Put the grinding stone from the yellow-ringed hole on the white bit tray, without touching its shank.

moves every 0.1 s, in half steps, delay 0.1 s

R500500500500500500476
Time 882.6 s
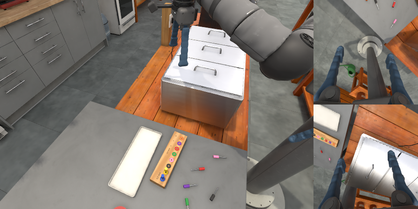C548 R520584388500600500481500598124e571549328 L594595287500600500481500598124e646536222

R496510474496492500500
R489524435489478500460
R485538403483466500460
R484544392480460499460
R484544392478460500473
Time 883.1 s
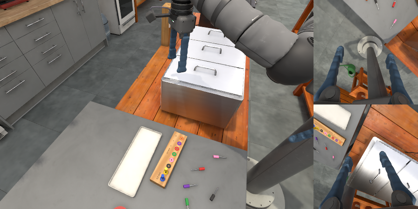C548 R518589376500600493467506594075e573549325 L594595287500600500481500598124e646536222

R483544395477460503466
R485544398478460505500
R485544403479460506500
R485542409477462507500
R486542413477462507500
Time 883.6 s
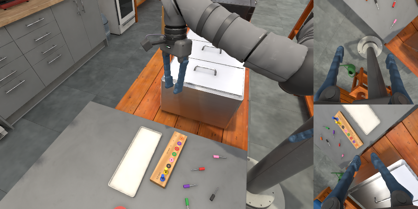C548 R515599353503597478440519577030e579552320 L594595287500600500481500598124e646536222

R486542417478462509500
R488542421477462512500
R487542425477462513500
R489542429477464513500
R488542432477464513500
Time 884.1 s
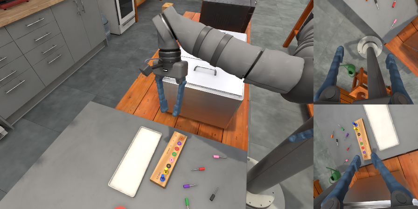C548 R512608335505593463418525552030e580556318 L594595287500600500481500598124e646536222

R489540435476464516500
R489540442474464517500
R491540445475466519500
R491540450475466519500
R492540454478468520500
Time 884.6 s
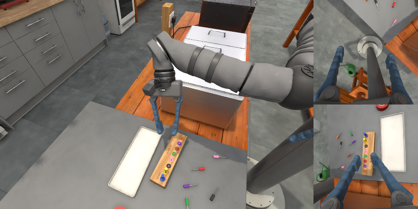C548 R510617322507586449406523525030e580562318 L594595287500600500481500598124e646536222

R492538458476468520500
R492538460477470522500
R493538466477470522500
R494538468476470525500e489516511
R495528478480478521500
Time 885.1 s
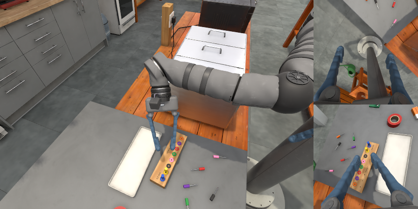C548 R508626312509576435400508495030e578568320 L594595287500600500481500598124e646536222

R497516488489488511500
hold
hold
hold
R503504481
R506508461
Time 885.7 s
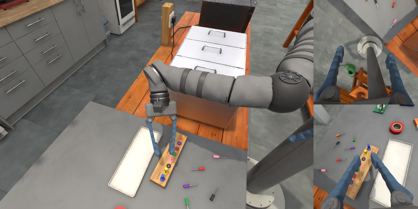C548 R508629310509572431401500487030e577569322 L594595287500600500481500598124e646536222

R507512448
R507514448499500503500
R505524464
R501536482
R500544496500500500500
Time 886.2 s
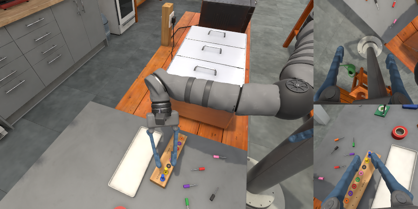C548 R509632301509572431401500487030e581572319 L594595287500600500481500598124e646536222

R500544500
R500536500
R500524500
R501514502
R500506500
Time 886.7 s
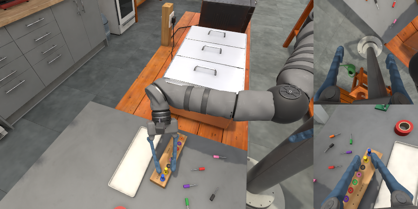C548 R509641300509572431401500487030e581577320 L594595287500600500481500598124e646536222

hold
R500500500500500500470
hold
hold
hold
hold
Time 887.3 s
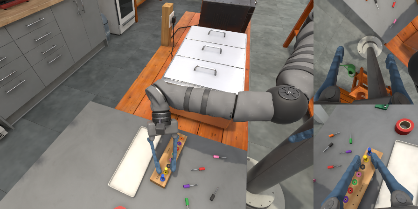C548 R509641300509572431401500487027e581578320 L594595287500600500481500598124e646536222

hold
hold
hold
R500492500
R500480500
R500466500
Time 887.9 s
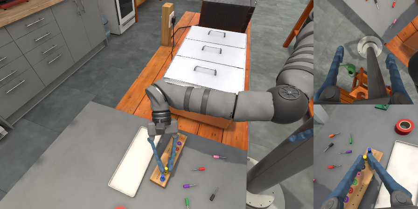C548 R509641300509572431401500487008e581578320 L594595287500600500481500598124e646536222

R500456500
R500448500
R498442501503498501500
R494448511513496506500
R486458523526494511500
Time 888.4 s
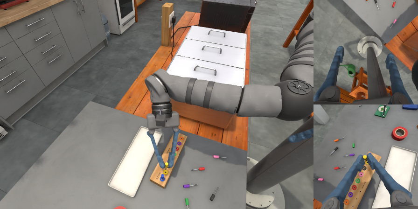C548 R509630300509573432401499486008e581572318 L594595287500600500481500598124e646536222

R479472534536492515500
R475480540542490518500e507502495
R471490546543490517500e504510499
R470496549543490515500e501514502
R470506553543490515500
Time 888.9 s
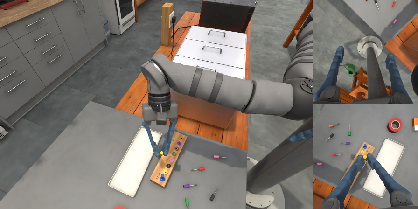C548 R504624309503590456403493478008e583570317 L594595287500600500481500598124e646536222

R470510553540488514500
R470518553542488513500
R467524552542488513500
R468530549542488513500
R472532548542488513500
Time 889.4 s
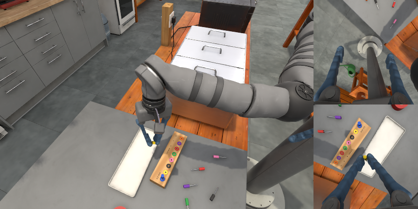C548 R497628320496599486406492467008e582573318 L594595287500600500481500598124e646536222

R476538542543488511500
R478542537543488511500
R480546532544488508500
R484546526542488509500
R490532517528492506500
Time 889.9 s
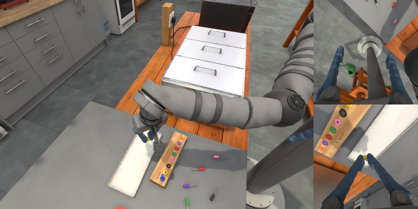C548 R491637329488598519410498456008e582581320 L594595287500600500481500598124e646536222

hold
hold
R500500500
hold
R500504500
R500516500
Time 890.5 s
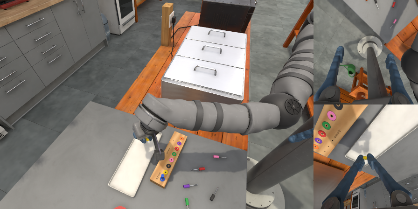C548 R490640331486595527411500454008e583585321 L594595287500600500481500598124e646536222

R500530500503500501500
R503536497
R503534492
R504528490
R503524492
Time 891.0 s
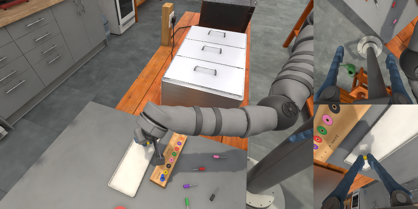C548 R491646330485595528411500454009e583588322 L594595287500600500480500598124e646536222

R503518497
hold
hold
hold
R500500500499500498516
hold
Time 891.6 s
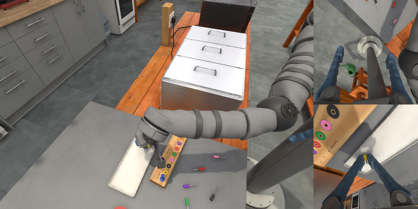C548 R491649329485595528411500454008e584590322 L594595287500600500481500598124e646536222

hold
hold
hold
hold
R500496500
R500480500
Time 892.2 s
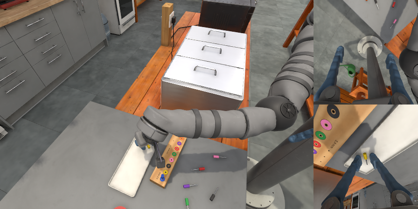C548 R491649329486595528411500454025e583589322 L594595287500600500481500598124e646536222

R501458497500500500521
R503426492
R506398489500500500536
R507380484
R508384484e498448486
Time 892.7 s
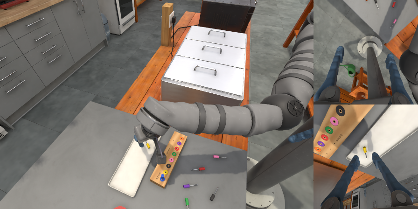C548 R492637328485595528411500454051e584584320 L594595287500600500481500598124e646536222

R506420489e496468495
hold
hold
hold
hold
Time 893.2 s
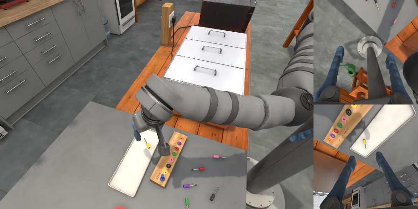C548 R493621326486595528411500454061e583577318 L594595287500600500481500598124e646536222

R500500500
hold
hold
hold
hold
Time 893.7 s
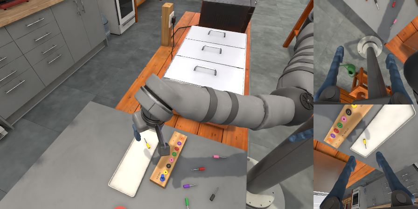C548 R493621326486595528411500454061e583577318 L594595287500600500481500598124e646536222

hold
hold
hold
hold
hold
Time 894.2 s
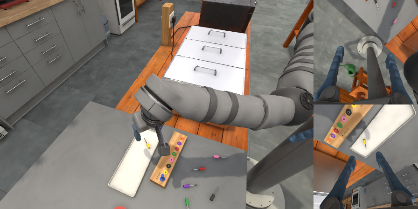C548 R493621326486595528411500454061e583577318 L594595287500600500481500598124e646536222

done
